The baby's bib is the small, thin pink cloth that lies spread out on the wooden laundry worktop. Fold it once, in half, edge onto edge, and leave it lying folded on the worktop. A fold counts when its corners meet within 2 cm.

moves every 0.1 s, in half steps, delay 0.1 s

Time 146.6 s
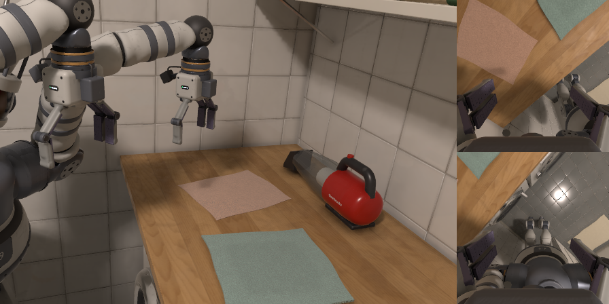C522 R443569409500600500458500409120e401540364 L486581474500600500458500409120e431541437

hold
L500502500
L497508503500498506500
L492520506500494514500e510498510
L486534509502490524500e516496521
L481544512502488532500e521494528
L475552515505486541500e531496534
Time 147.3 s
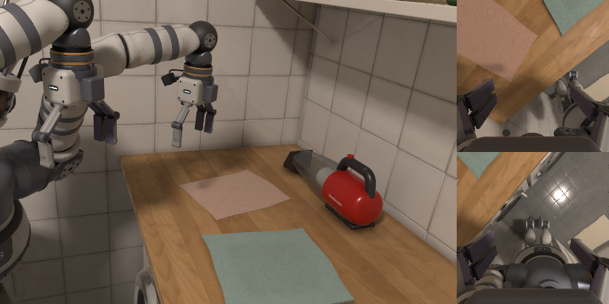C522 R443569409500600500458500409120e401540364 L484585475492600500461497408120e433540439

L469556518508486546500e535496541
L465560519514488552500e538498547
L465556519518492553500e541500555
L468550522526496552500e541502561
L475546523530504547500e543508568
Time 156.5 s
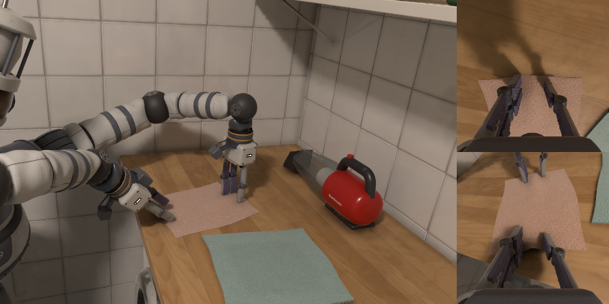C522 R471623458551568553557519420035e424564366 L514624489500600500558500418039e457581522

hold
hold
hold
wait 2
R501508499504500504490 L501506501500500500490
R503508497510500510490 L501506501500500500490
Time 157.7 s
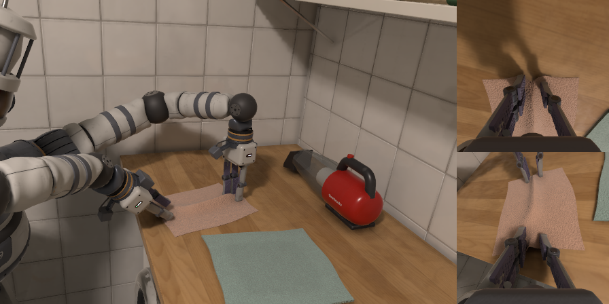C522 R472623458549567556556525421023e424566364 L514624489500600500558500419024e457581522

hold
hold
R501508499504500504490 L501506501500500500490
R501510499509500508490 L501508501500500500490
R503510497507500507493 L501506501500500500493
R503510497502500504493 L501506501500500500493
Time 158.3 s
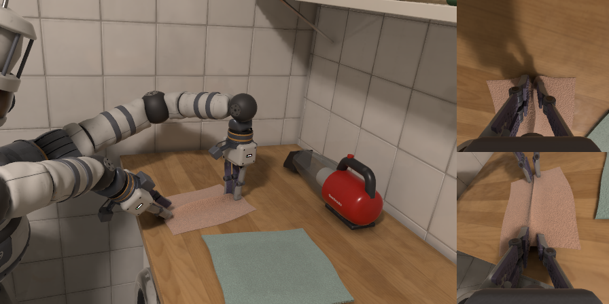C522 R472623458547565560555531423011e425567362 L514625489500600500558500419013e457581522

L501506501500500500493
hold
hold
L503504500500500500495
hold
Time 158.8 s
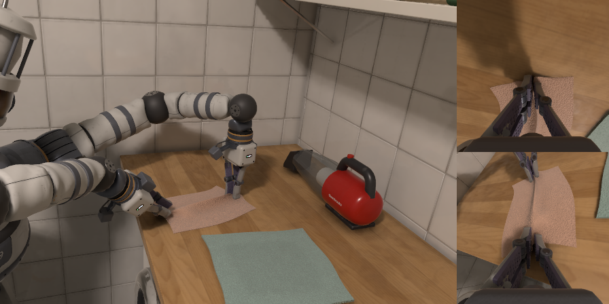C522 R472623458546565560555533423005e425568362 L514625489500600500558500418003e457581522

hold
hold
R501492499500500503500e500502494 L501488501504500504500
R500474500504500504500 L501472501513500510500
R496450507510500507495 L499450504522500515500
R489434514512500508500 L490434510529500519500
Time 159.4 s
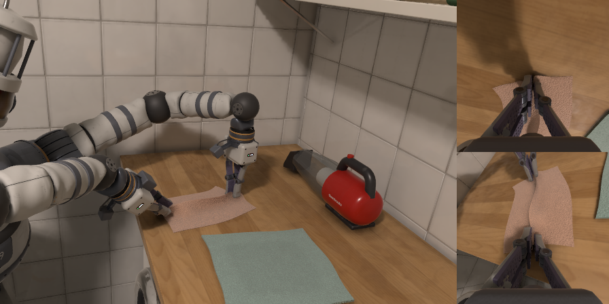C522 R472621458545565561554534423004e425568361 L514623490497600503558504418002e458579520

R481424526510498507500 L484426520532500522500
R477426536506498505500 L478428529535500524500e504426435
R471438542504500504500 L474440536533500523500e491416437
R471456539504500501500 L474452536530500518500e486426445
R481476526504500501500 L484472526519500512500e491460466
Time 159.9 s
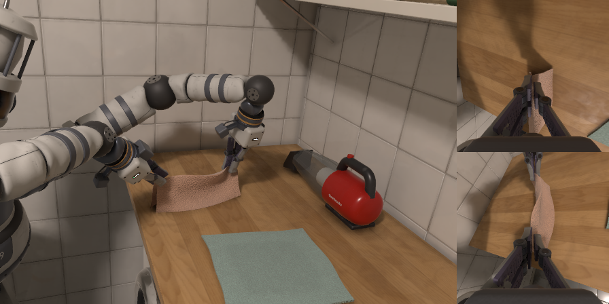C522 R467604464541564565552542426002e422562363 L510606495480594528554534423002e461564505

Le497484483
L500500503
hold
R500500500
hold
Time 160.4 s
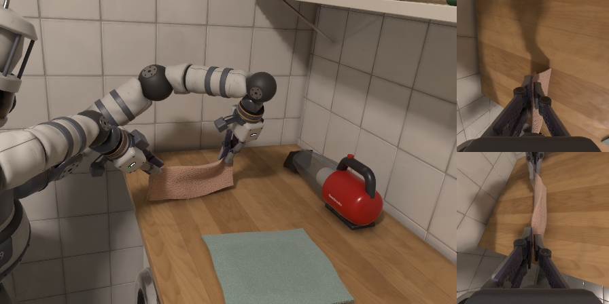C522 R465601468541563566552544427002e422561365 L508603498475590535552543426002e460559501

hold
hold
hold
hold
hold
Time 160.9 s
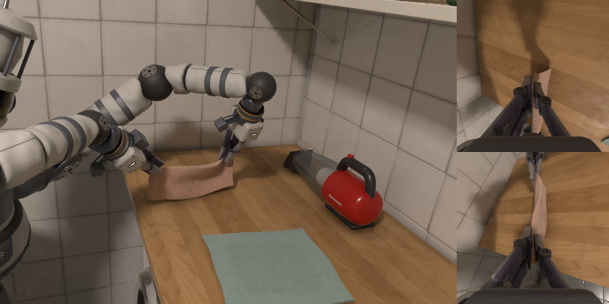C522 R465601468541563566552544427002e422561365 L508603498475590535552543426002e460559501

hold
hold
hold
hold
hold
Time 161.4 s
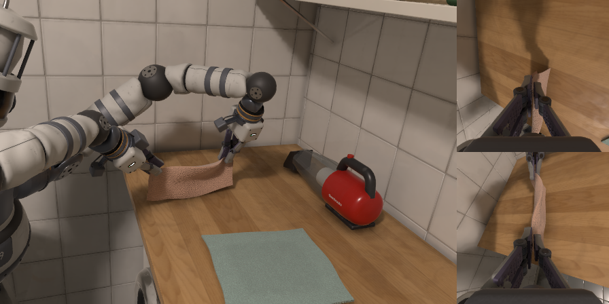C522 R465601468541563566552544427002e422561365 L508603498475590535552543426002e460559501

hold
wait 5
R511510486496500496500 L508510486497500497500
R520522470490500493500e502508486 L520522470490500493500
R530536457486500489500e505512483 L530538457487500490500
R533546454483500489500 L534548455484500488500
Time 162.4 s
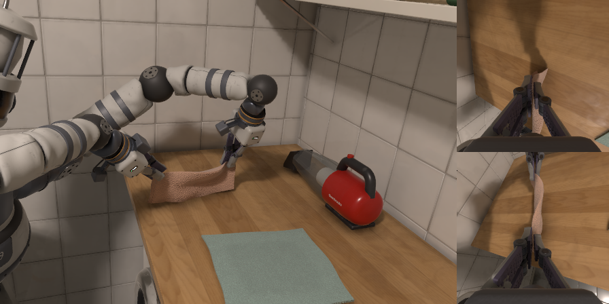C522 R467604464543564564553539425002e422561364 L511606494477592532553539425002e461560500

R534552452484500488500 L533554454483500486500
R533556454483500489500 L531558455481500488500
R530554457484500491500 L530554460483500489500
R527548462486500492500 L527548462486500489500
R520542470488500492500 L520534470488500492500
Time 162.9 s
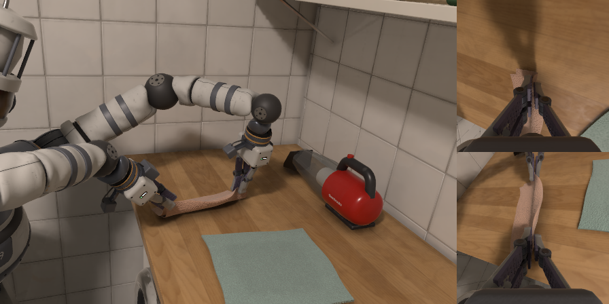C522 R475617453549568555557524421002e423564360 L518619484486597519556524421002e464564499

R515534478491502495500 L516520477493500493500
R508520488496502496500
L504506496497500497500
hold
hold
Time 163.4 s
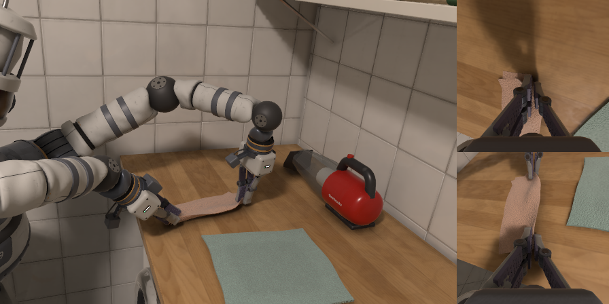C522 R478622449552568552557518420002e423565359 L521622480490598516557519420002e465565498

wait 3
R500502500499500501540 L500502500499500501540
R500502500499500501540 L500502500499500501540
R500502500500500500540 L500502500500500500540
R500502500500500500540 L501502501499500499540
R500502500500500500540 L501502501499500499540
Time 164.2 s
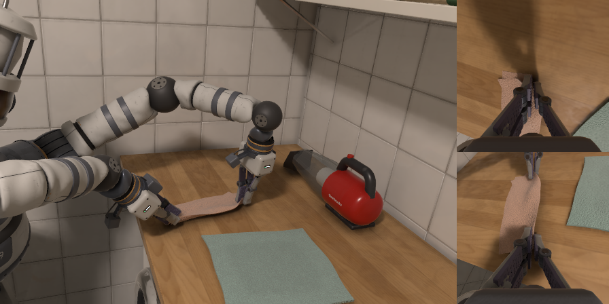C522 R478622449551568552557518420002e423565359 L521622480489598515557518420002e465565498

R500502500499500501540 L501500501500500500538
R500502500497500500540
R501502501500500500540
R500500500500500500524
R500500500500500500500
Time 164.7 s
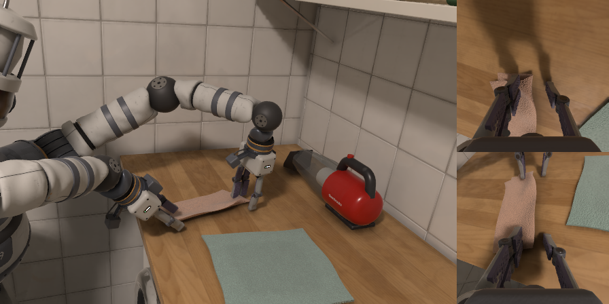C522 R478622449551569552557518420043e423565360 L521623480490598515557518420049e465565499

hold
hold
hold
hold
R501490499 L500488497499500499500
R505470494e495496490 L503468494496500499500
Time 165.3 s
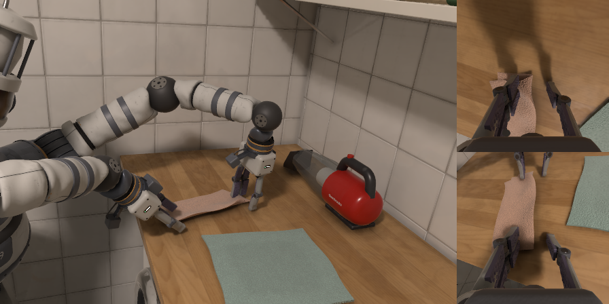C522 R478622449551569552557518420048e423565360 L521623480490598515557518420048e465565499

R513454504504500498500 L507440490494500497500
R518454522511502497500 L508420488493500496500
R521474542514502494500 L510410487493500493500e497480477
R524500547517504494500 L508412488493500493500
R521524539513502495500 L507428490494500495500
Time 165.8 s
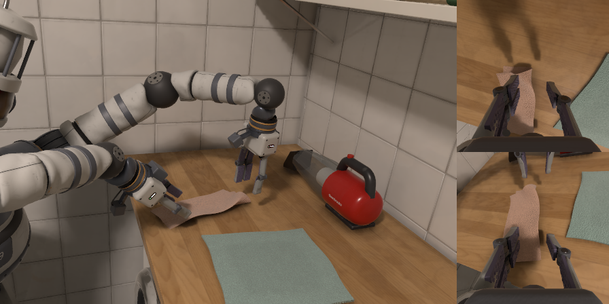C522 R481614453553565555557521420048e423564361 L523608478493599510557512419048e464561495

R512540522508502497500 L505446491
R503540508 L504468496499500499500
R499534501
R501520499
hold
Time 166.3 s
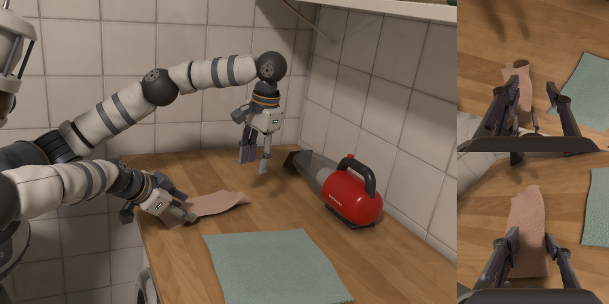C522 R484622458555560558556525421048e426569365 L524596476496600507558508419048e464559490

R500484497
R500448494e489476495
R501416490499500501500e481464491
R501402487e480464489
R502404486497498500500e481470488
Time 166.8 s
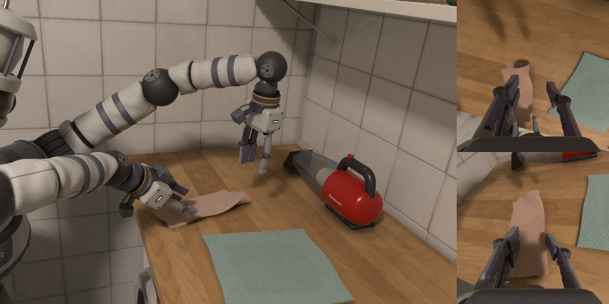C522 R484614457555560558556525421048e424566364 L524596476496600507558508419048e464559490

R500418489497498500500e486478492
R501440493
R500472497
hold
R500500500
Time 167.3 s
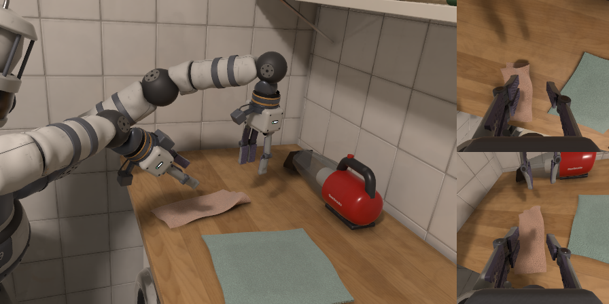C522 R484597455554562557556524421048e421561362 L524596476495600507558508419048e464559490

hold
R500500500 L499502501
L495522509497500500500
L488548516496500499500
L479570525493500496500
L477580528493500493500
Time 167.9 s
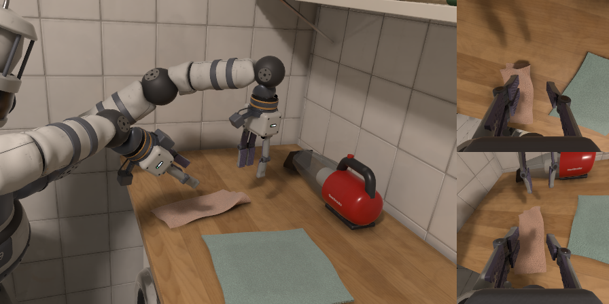C522 R484597454554562557556524421048e421561362 L523600478496600506558507419048e463559495

L478578526491500495500e475534581
L482566519493500496500e485542566
L490550510e494542544
L497536503
L507526493
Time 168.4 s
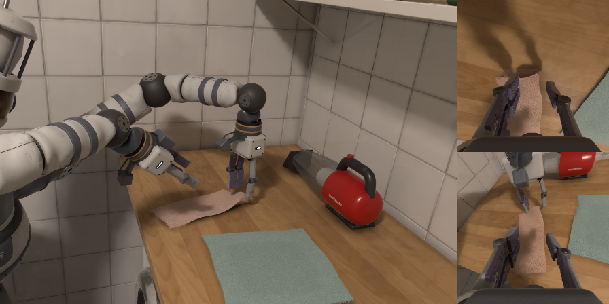C522 R484597455554562557556524421048e421561362 L518617483500600500558500419048e458567513

L514518483
L519512477
L523506475
L526504475
L525504474
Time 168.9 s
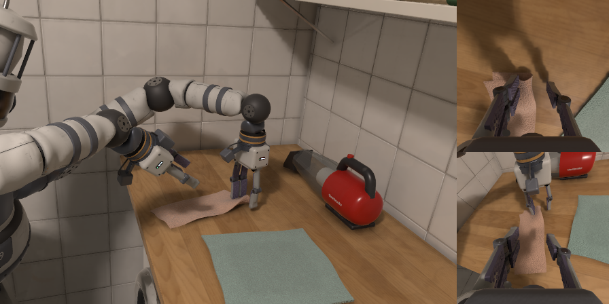C522 R484597455554562557556524421048e421561362 L522622479500600500558501419048e461568509

L523504475
L521502478
L512502487
hold
L501500501
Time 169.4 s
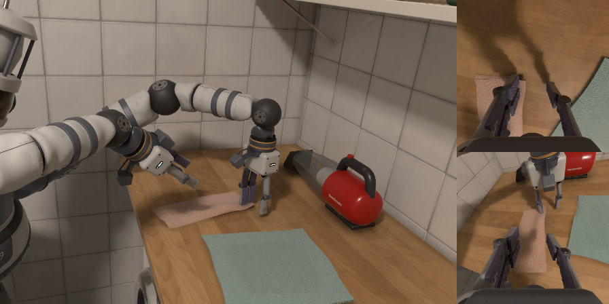C522 R484597455554562557556524421048e421561362 L527623473500600500558501419048e466568501

hold
hold
hold
L500506500
L500510500
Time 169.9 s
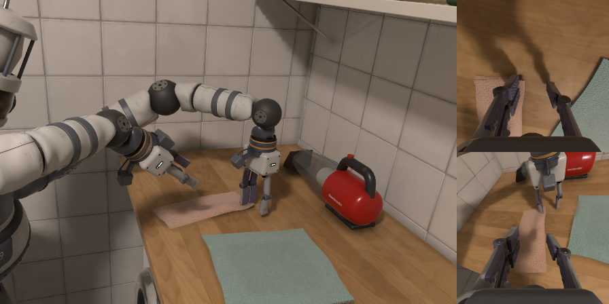C522 R484597455554562557556524421048e421561362 L527623474500600500558500419048e466568501

L500510500
hold
L500492500
L500476500
L497446500501500501500
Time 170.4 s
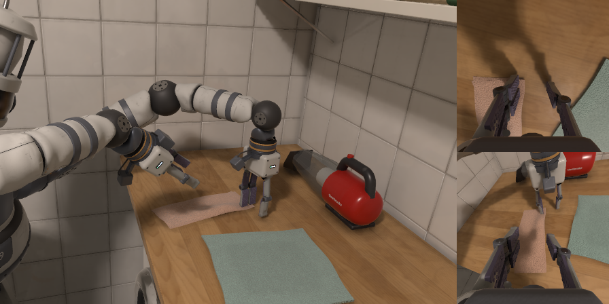C522 R484597455554562557556524421048e421561362 L527623474500600500558500419048e466568502

L496420502503500503500
L494402503504500504500e500472462
L493400504507500504500e504472452
L494414503509500505500e506478445
L496434502509500505500
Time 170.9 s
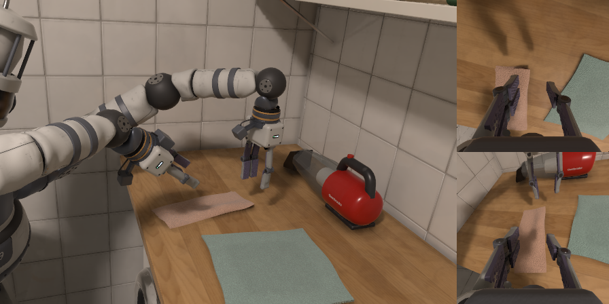C522 R484597455554562557556524421048e421561362 L526603474498600503558504419048e465562495

L497464500
hold
hold
hold
hold
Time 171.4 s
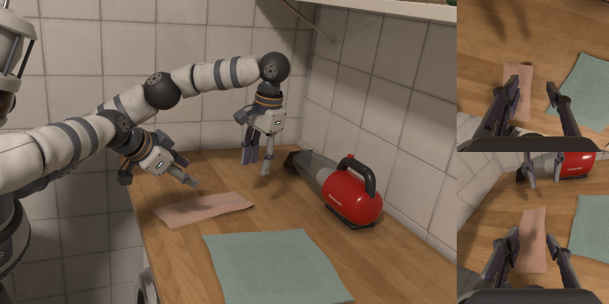C522 R484597455554562557556524421048e421561362 L525596474496600506558508419048e466560488

hold
hold
hold
hold
hold
